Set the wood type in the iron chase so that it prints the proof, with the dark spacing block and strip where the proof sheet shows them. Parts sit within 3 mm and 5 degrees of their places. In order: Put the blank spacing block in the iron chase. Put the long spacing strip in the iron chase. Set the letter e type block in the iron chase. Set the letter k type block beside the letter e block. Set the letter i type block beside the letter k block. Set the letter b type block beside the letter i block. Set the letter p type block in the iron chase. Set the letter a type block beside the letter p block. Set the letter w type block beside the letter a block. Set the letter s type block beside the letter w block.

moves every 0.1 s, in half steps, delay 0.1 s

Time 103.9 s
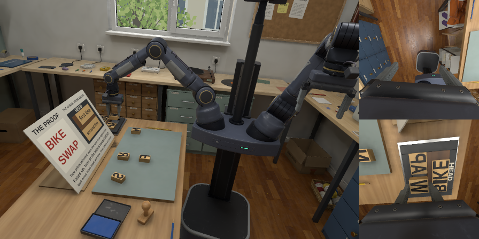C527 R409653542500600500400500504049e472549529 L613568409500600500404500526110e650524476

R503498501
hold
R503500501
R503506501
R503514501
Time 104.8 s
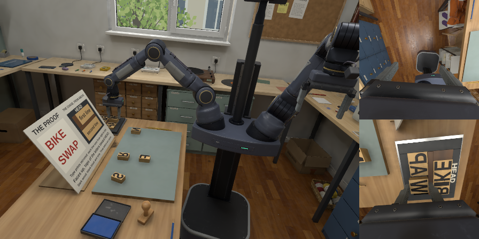C527 R409658542500600500400500504049e470551529 L613568409500600500404500526110e650524476

R499504498
R500502500
R501504502
R501506502
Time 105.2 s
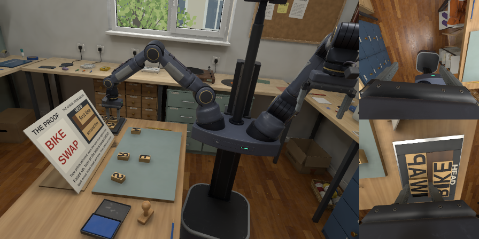C527 R408659541500600500400500504049e469552529 L613568409500600500404500526110e650524476

R503510501
R503510501500500500500
R503506501
R501502502
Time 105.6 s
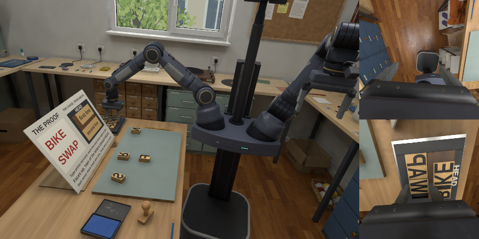C527 R408661541500600500400500504049e468553529 L613568409500600500404500526110e650524476

hold
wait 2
R501498502500500500505
hold
hold
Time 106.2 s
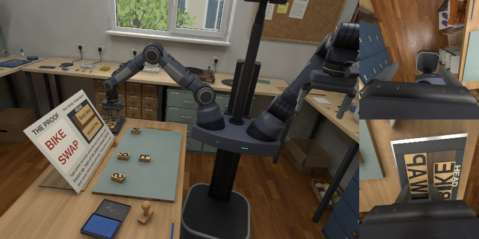C527 R408662541500600500400500504049e468554529 L613568409500600500404500526110e650524476

hold
R504498502
hold
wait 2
R503478501
